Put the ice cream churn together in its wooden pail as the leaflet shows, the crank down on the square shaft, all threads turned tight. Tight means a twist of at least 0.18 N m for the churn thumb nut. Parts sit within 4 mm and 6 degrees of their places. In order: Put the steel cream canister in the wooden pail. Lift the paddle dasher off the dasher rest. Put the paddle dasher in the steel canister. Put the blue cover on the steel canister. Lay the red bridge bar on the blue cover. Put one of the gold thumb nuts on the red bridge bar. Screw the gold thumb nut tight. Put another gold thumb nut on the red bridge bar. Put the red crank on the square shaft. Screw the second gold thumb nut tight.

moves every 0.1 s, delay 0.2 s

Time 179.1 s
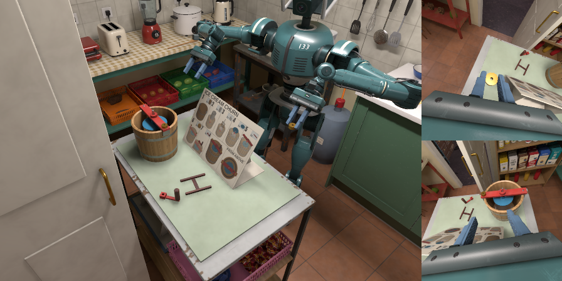C540 R480662548450565443425501567065e487645646 L581664459453572448426500567025e683638480

B502495581
B502495579
B501495577
B501496575
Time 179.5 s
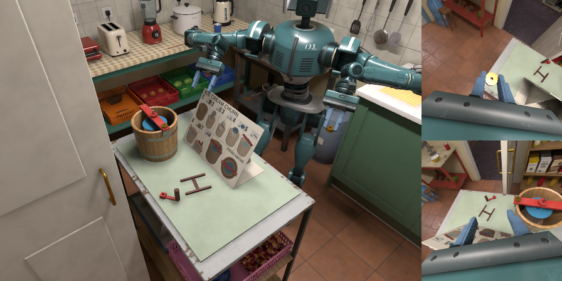C540 R492662521463565433412500548065e478645622 L610664456466572439413500549025e702638496

B501496572
B501496569
B501496566
B501496561
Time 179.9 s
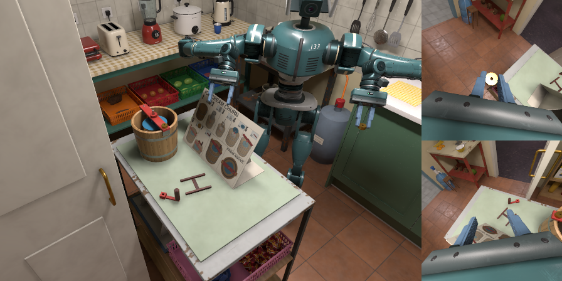C540 R510662496480565426404500527065e473645591 L641664460481572433404500527025e720638520

B501496557
B501496553
B501497549
B501498544
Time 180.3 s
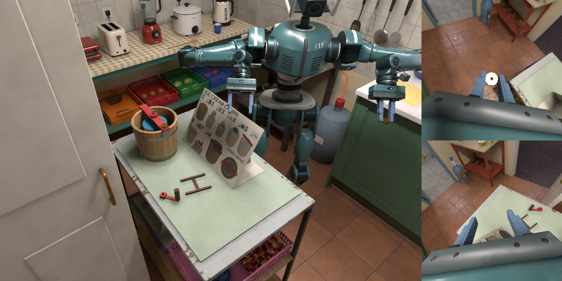C540 R530662479494565424400500508065e475645565 L664664469494572430400500508025e731638542

B501498539
B500498534
B500498529
B500498523
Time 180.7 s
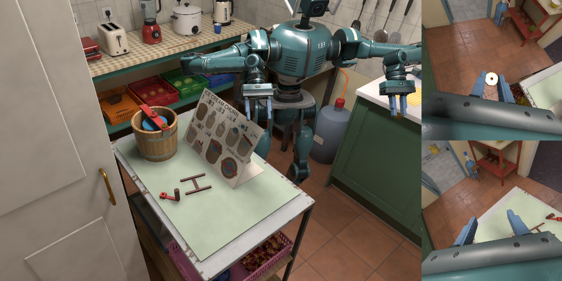C540 R547662468506565424400500493065e480645544 L682664478505572430400500493025e737638563

B500499517
B500499512
B500500506
hold
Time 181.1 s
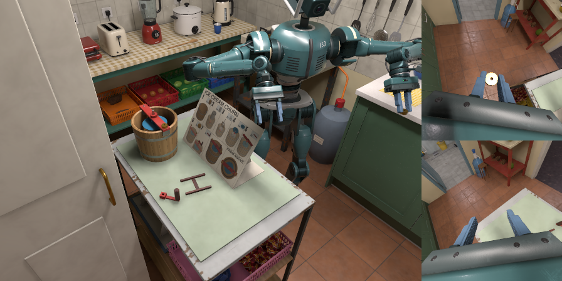C540 R554662465510565424401500487065e483645538 L688664483509572431401500487025e738638569

hold
hold
R495503499500502500500
R489508497500504500500
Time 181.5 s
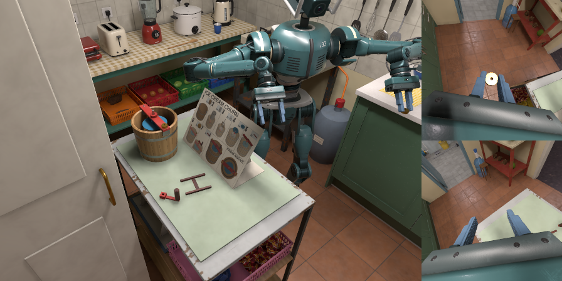C540 R556662464511565425401501486065e483645537 L689664484510572431401500486025e738638571

R480515495500508500500
R472520493500511500500
R464525492500514500500
R459529491500516500500
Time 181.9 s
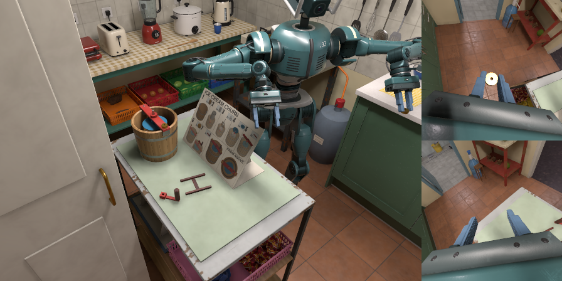C540 R549667463504565424400501495065e482646539 L689664484510572431401500486025e738638571

R457530490500517500500
R457530490500518500500
R458530491500517500500
R458530492500517500500
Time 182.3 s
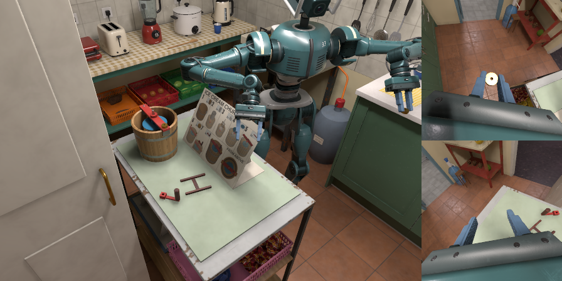C540 R531679459486565425402501519065e479648545 L689664484510572431401500486025e738638571

R458530492500517501500
R458530491500517501500
R458530491500517500500
R458530492500517500500
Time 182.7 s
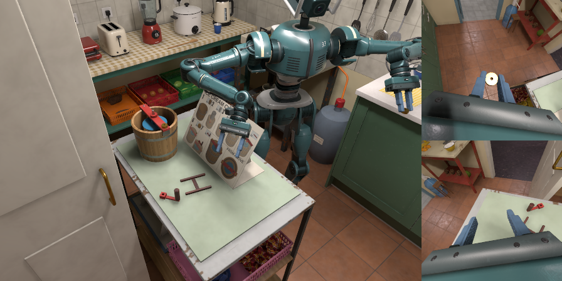C540 R513693455467565431410500544065e479650547 L689664484510572431401500486025e738638571

R458530493500517500500e504504492
R459530493500517500500e506506489
R459529492499517500500
R459530493500517500500
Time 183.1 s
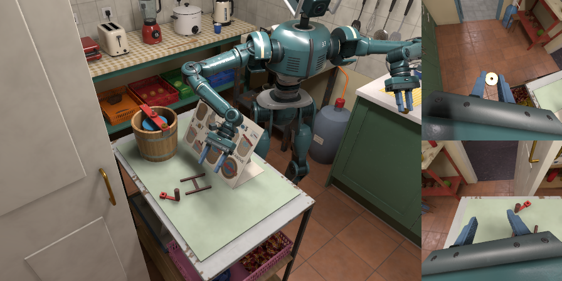C540 R491708451448565444427500568065e480654543 L689664484510572431401500486025e738638571

R459530493500517500500
R462528493500516500500
R469524495500513500500
R477518497500510500500
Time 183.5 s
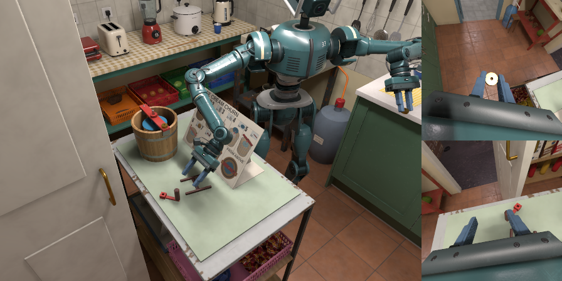C540 R473721448435564459446500584065e485660537 L689664484510572431401500486025e738638571

R485512498500507500500
R491507498500504500500
R495503499
R498501500500501500500
